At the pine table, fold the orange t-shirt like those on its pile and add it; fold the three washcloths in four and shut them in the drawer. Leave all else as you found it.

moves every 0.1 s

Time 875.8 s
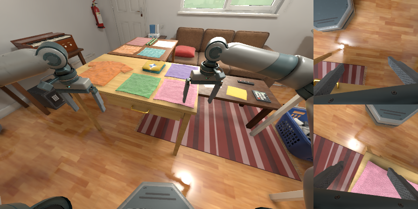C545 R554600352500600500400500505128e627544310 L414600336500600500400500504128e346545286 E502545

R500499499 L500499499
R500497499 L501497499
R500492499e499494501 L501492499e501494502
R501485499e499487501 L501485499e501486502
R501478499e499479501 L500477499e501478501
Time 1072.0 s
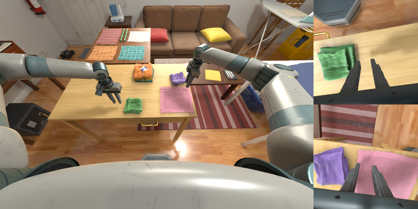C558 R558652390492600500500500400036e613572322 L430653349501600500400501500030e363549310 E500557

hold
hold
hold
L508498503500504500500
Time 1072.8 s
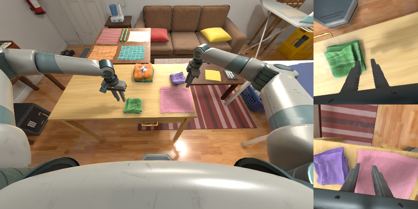C558 R558652390492600500500500400036e613572322 L438651353500600500401500513030e369548315 E500557

L534493516500515499503
L537493517500516499500e532498524
L538494518500517500500e536498525
L540494519501518500500e537499524
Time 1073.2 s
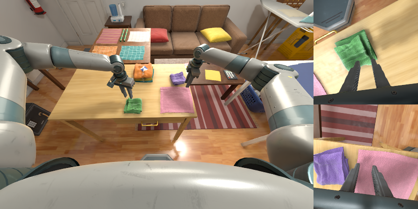C558 R558652390492600500500500400036e613572322 L450649360500600500405500532033e379548323 E500557

L541494519501519500500e538501523
L542495520501520499500e539501521
L542496520501521499500
L542498520501521499500
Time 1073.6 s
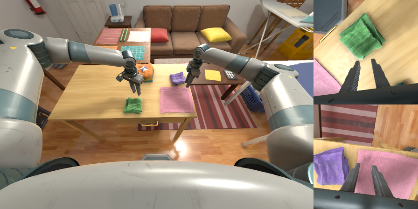C558 R558652390492600500500500400036e613572322 L465648367501600500416501554033e392547330 E500557

L542499520501521499500
L541499520501521499500
L540500520501522500500
L539501519501522500500e543508513
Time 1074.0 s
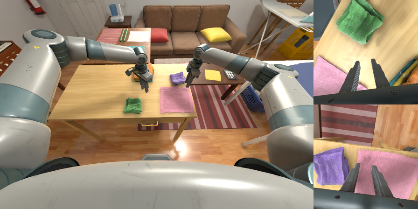C558 R558652390492600500500500400036e613572322 L479648374501600500432501573033e405550335 E500557

L539503519501522499500e542509511
L538504519501521499500e542509509
L536505518501521499500
R499500500 L534505517501520499500
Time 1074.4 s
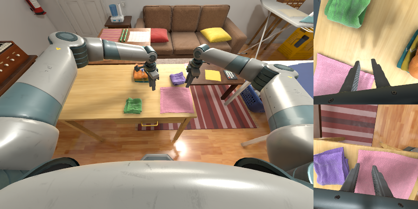C558 R558653390492600500500500400036e612573322 L492650381502600500453501588033e419553339 E500557

R499502500500500499500 L532507516501520499503
R499504501 L530507516501519499500
R499505502500500498500 L529507515501518500500
R499505502 L527508513501517500500
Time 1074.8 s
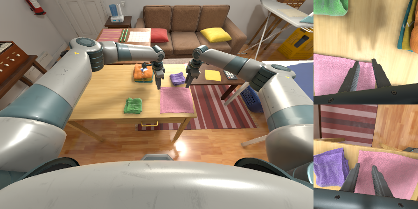C558 R558655391494600500499500400036e611573322 L502653386503600499474501597036e432558340 E500557

R499505502 L525508512501516500500
R500505502500500499500 L522508511501515499500
R500505503500500498500 L520507510501514499500
R499504503 L517506509502513499500
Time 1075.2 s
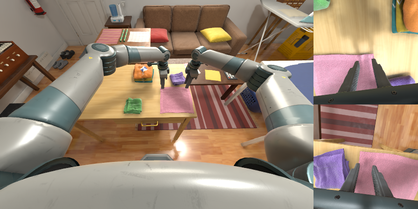C558 R558657392495600500500500400036e609574323 L510656390503600499492501600036e443563339 E500557

R498503502 L514506508501511500500
R499502500 L508504505501507500500
hold
hold
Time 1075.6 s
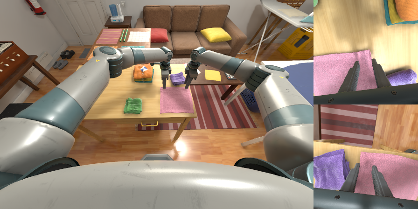C558 R557658393496600500500500400036e608575324 L513658392503600499500501600036e449565338 E500557

hold
hold
hold
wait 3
L498499498
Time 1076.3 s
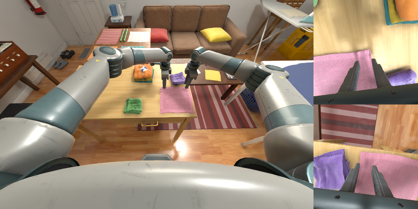C558 R558658393496600500500500400036e608575324 L513658392503600500500500600036e449565338 E500557

hold
hold
hold
R499502499500500500503 L499502499500500500503
R499506500499500500504 L499506499499500500504
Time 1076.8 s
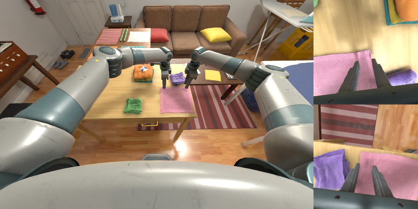C558 R558658393496600500500500400037e608575324 L513658392503600500500500600037e449565338 E500557

R499510500 L499510499
R499512500498500500500 L499512499498500500500
R499514500498500499500 L499514500498500500500
R499514500497500499500 L499514500497500500500
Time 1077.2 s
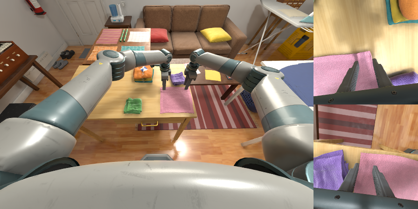C558 R558662393496600497500497400040e605577324 L513662392503600498500502600040e452569337 E500557

R499514500 L499515500
R499514500498500500500 L499514500498500499500
R500512500498500500500 L498512500498500500500
R499510500 L499510499
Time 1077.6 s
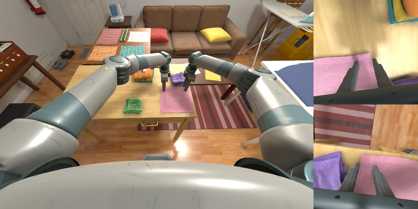C558 R558668393496600494500494400040e602580325 L513668393504600494500506600040e457573336 E500557

R499506500499500500500 L499506498
R499503499500500500494 L499502498500500500494
R499501498499500500500 L499502497
R499501497499500500490 L499502496499500500490
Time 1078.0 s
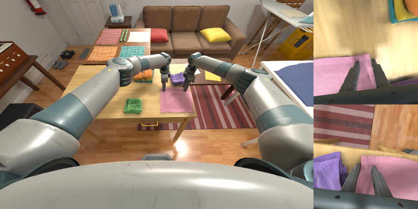C558 R557669394496600493500493400034e600581326 L513669394503600494500506600034e459575335 E500557

R500501496498500500500 L499502496498500500500
R500501496498500500494 L499502495498500500496
R500501495 L499502494498500500500
R499501495498500500495 L499502494498501500494
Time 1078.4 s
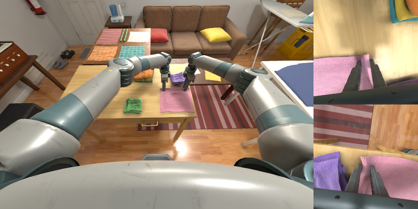C558 R558669393496600492500492400024e600581326 L513669393503600492500508600025e460575335 E500557

R499501494 L499501494
R499501495499500500495 L499501494499500500496
R499500495 L498501494
R499500495500500500493 L498501494500500500493
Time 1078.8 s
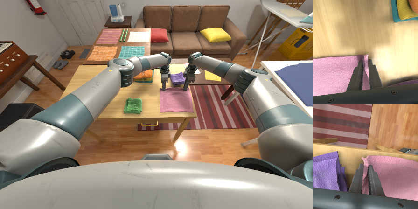C558 R557669392496599490500490400014e600581326 L513669392503599490500510600014e459575335 E500557

R500500495500500500493 L498501495500500500493
R500501496 L499501496
L499501496
hold
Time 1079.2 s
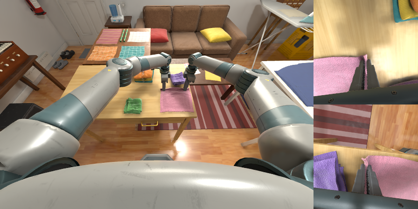C558 R557669391495599490500490400006e601581326 L513669391503599490500510600007e458575335 E500557

R500501498500500499490
hold
hold
hold
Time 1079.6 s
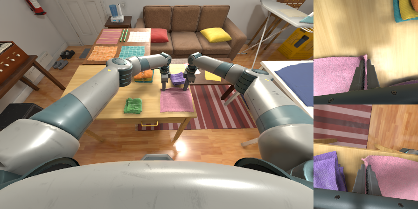C558 R557669391496599490500490400005e601581326 L513669391503599491500509600007e458575335 E500557

hold
R500497497502500500500 L499497497502500500500e494495502
R500493496504500500500e512496497 L499493496504500500500e486490505
R500489494506500500500 L498489495506500500500e479485507
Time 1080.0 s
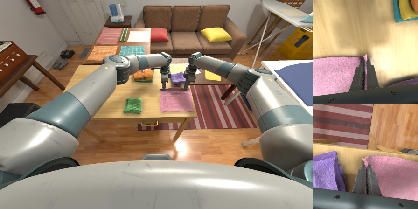C558 R558667391496600493500493400005e603580325 L513667390503600493500507600006e456572336 E500557

R499486493507500500500 L498486493507500499500
R499484492508500501500 L498484491508500499500
R499483491509500501500 L499484489508500499500
R499483489509501501500 L499483489509500500500
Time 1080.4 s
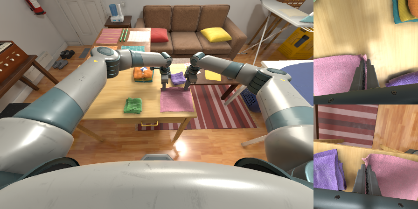C558 R557663389496600501500501400005e611577321 L513663388504600502501498600006e446566339 E500557

R499484488509501500500 L499484487509500500500
R499484486509500500500 L499483486509500499500
R499484484510500500500 L498484483509500499500
R499484482510500500500 L498484481510500499500
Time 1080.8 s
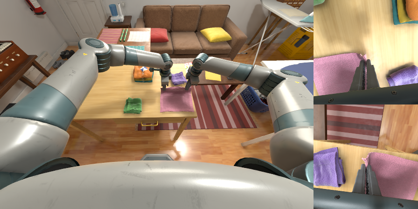C558 R557657384496599514499514401004e619575317 L513657383504599514500486599006e439559340 E500557

R499485480511500500500 L499485479510500500500
R499486479511500501500 L499486478510500500500e492481501
R499487478511500501500 L499487478511499500500
R499489477511500500500 L499489476511499499500
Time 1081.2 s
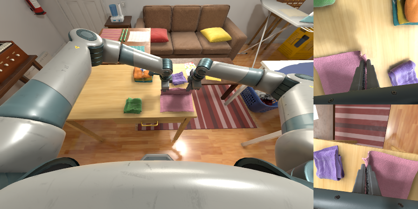C558 R557653378495597525499525403004e627574310 L513653377504597525500475597006e435552341 E500557

R499491475511500500500 L499491475511500499500
R499493475511500500500 L498493474510500500500
R499495474511500500500 L498495474511500500500
R499497475512500500500 L499497474511500500500
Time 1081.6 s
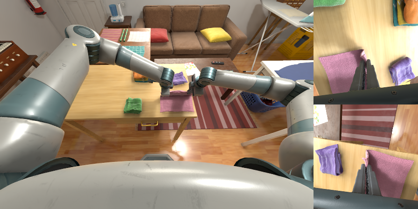C558 R557650369495592539499539408004e634575304 L513650368505592540499460592006e434549341 E500557

R499499474512500500500 L499500474511500500500
R499501475512501500500 L499502475511500500500
R499503476511501500500 L499503476511500500500e512509500
R498505478511500501500 L499505477511500500500
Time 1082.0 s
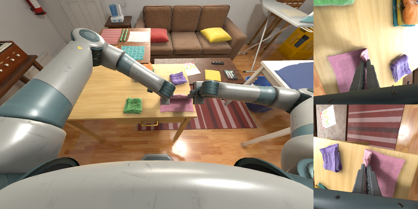C558 R557651360496586551498551414004e638579297 L513651359505586551499449586006e436552341 E500557

R498507480511500501500 L499507479511499500500
R499509481511500500500 L499509480511499500500
R499509482511500500500 L499510482510500500500
R498510484511500500500e503516487 L499510483510500500500
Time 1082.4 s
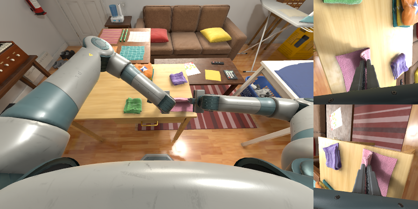C558 R557655354495579562498562421004e640585291 L512655353505579562499438579006e441558340 E500557

R498511485510500500500e502516487 L499511486510500500500
R499511488510500500500 L499512487510500500500
R499512490509500500500 L499512490509500500500
R499512491509500500500 L499512491508499500500
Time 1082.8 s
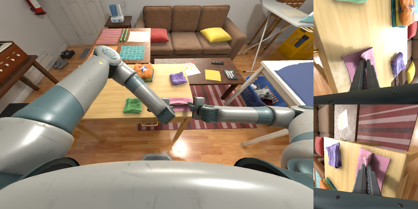C558 R557658351495572569498569428004e640591287 L512658349505572569499431572006e447565339 E500557

R499511492509500500500 L499511493508499499500
R499510494508500500500 L499511494508500499500
R499509496507500500500 L499510495507500500500
R499506497
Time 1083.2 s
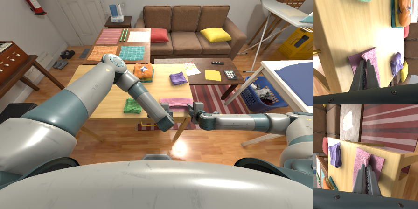C557 R557663349495565576498576435004e640596283 L512663348505565576498424565006e450572337 E500557

L499502498502500500500
L499500499
R499499499501500500500
hold
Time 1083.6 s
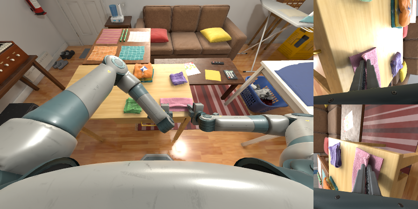C557 R557663348495564576498576436004e640597282 L512663347505564576498424564006e451574337 E500557

hold
hold
R499496501494500500514 L499496500494500500512e494487504
R499494502488500500526 L499493502488500500524e487478506
R499494503483500500500 L499494503483500500500e479472508
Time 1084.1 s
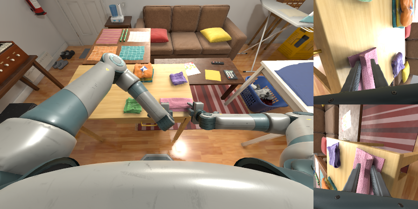C557 R557663349495567574498574433030e640595284 L512663348505567574498426567029e449570338 E500557

R499498502481500500500 L499498501481501500500
R500501499479500500500 L499501499479501500500
R500502497478499500500 L499502497478501500500
R499502495477499500500 L500503495477500500500
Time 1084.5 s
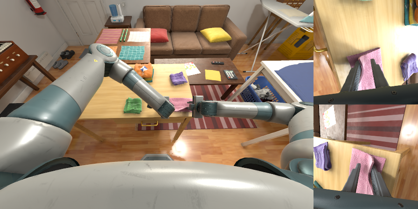C558 R557663349495584555498555416030e640587290 L512663348505584554499446584030e442563340 E500557

R499502493476499500500 L500502493477500499500
R498502491477499500500 L500502491477500499500e485488501
R499502489478500500500 L499502490479501499500e488489501
R499502487480500500500 L500502488480501499500
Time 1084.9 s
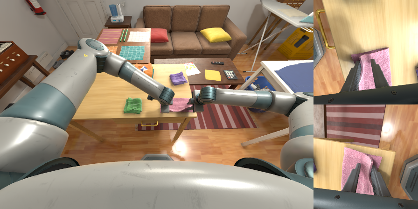C558 R557664347494595530499530405030e638582296 L512664345505595530500470595030e436559340 E500557

R499502486482500499500e492490516 L500503487482501500500
R499501486486499500500 L500501487486500500500
R499500487491500500500 L500500487491500500500
R499500486494500500500 L499500487494500500500
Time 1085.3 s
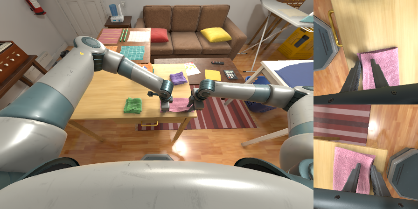C558 R557665342494599513499513401030e636579300 L512665341505599513500487599030e434557340 E500557

R499499487495500500500 L499500486495500500500
R500500487495500500500 L499500486495500500500
R500500488495500500500 L499500487496500499500
R500500488495500499500 L499500487496500499500
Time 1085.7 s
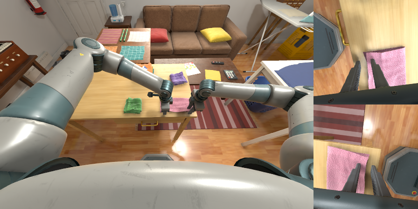C558 R557665338494600507499507400030e636578300 L512665337505600507500493600030e434559340 E500557

R499500487495500499500 L499500488496500500500
R499500487496499500500 L499500488495500500500
R499499488496499500500 L499499488495501500500
R499493489497500500500 L499494489
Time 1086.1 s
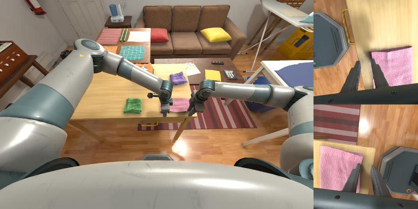C558 R557665335494600502499502400030e636579300 L512665334505600502500498600030e433560340 E500557

R499486491 L499487491
R499479493 L499480493
R500476493 L499476493e500483501
R499476493 L499476493
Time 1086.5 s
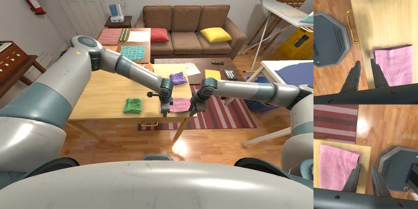C558 R557661332494600500499500400030e637576300 L512661331505600500501500600030e432556340 E500557

R499479493 L499478493
R499486495 L499486495
hold
hold
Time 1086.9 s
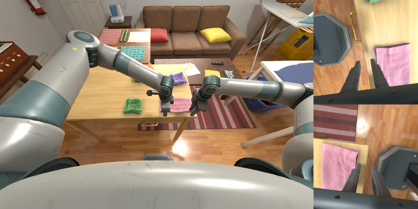C558 R557655330494600500499500400030e638574299 L512655329505600500501500600030e432553341 E500557

hold
L491498498
L483498497501500500503
L474497496502499499500
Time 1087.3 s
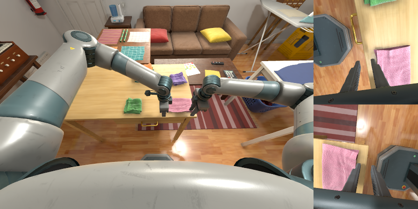C558 R557655330494600500499500400030e638574299 L509655329505600501501499600033e430553340 E500557

R497498500500501500503 L468497495502499499500
R491497503500506499500 L464497494502500499500
R484497507500513499504 L461498494502500499500
R477497510501518498500 L458498494503500499500e460495492
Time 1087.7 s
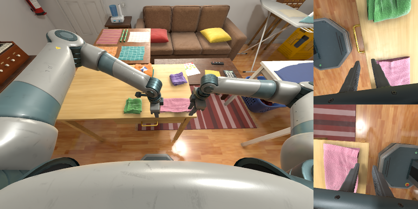C558 R554655332495600500490500400037e636575301 L497654327507600503500497600033e418552339 E500557

R473497512501520498504 L455497493e458493490
R470496513501520498500 L454497492503500499503e457492488
R468496514501520499503 L453497492e454495485
R467496515501520499500 L452497492503500499500e452496482
